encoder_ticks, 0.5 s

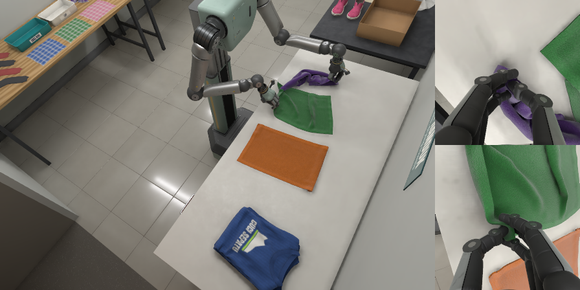R joints -17 21 -32 123 -9 -70 44, 375 -72 863, 40 21 -89, 91 1 41, 0, tips 0 -7 142, 23 -5 144, 0 11 149, -23 -7 141. L joints 22 5 -2 78 -4 -96 67, 608 279 876, 7 11 -99, -46 -88 -13, 2, tips 0 10 144, 23 9 142, 0 -10 148, -23 2 143. Torso joints 868. Base. Camera 885 -1110 2266, -40 37 -84, 82 56 -14
1854,2292,1686,3446,1951,1252,2554,0,0,-7,142,23,-5,144,0,11,149,-23,-7,141,2301,2106,2020,2938,2004,956,2809,2,0,10,144,23,9,142,0,-10,148,-23,2,143,868,0,0,2048

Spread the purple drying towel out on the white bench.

1869,2248,1736,3465,1896,1214,2540,0,0,9,132,23,-12,140,0,-10,140,-23,-8,141,2299,2112,2072,3042,1940,891,2692,0,0,-11,132,23,12,140,0,8,141,-23,6,141,868,0,0,2048
